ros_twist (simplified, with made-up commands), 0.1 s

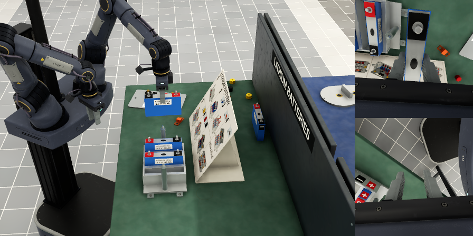R 303 -129 1040, 0 0 -100, -96 29 0, 33. L 514 67 1085, -1 0 -100, -52 85 1, 27. Base. Camera 1271 -1191 2071, -39 70 -60, 89 46 -3

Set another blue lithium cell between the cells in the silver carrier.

right_twist: {linear: {x: 0.000, y: -0.004, z: 0.000}, angular: {x: 0.00, y: 0.00, z: 0.00}}
right_gripper: {position: 0.033}
left_twist: {linear: {x: 0.108, y: -0.208, z: 0.036}, angular: {x: 0.00, y: 0.00, z: 0.00}}
left_gripper: {position: 0.000}
cmd_vel: {linear: {x: 0.000, y: 0.000}, angular: {z: 0.00}}
